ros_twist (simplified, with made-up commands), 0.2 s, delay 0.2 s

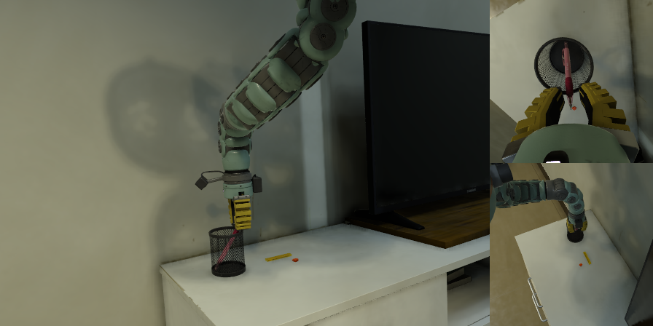R 546 35 113, 1 0 -100, 97 -24 1, 25. Camera -237 427 329, 88 -47 -8, -47 -88 -7

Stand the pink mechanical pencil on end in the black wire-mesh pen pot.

twist: {linear: {x: 0.000, y: 0.000, z: 0.000}, angular: {x: 0.00, y: 0.00, z: 0.00}}
gripper: {position: 0.007}
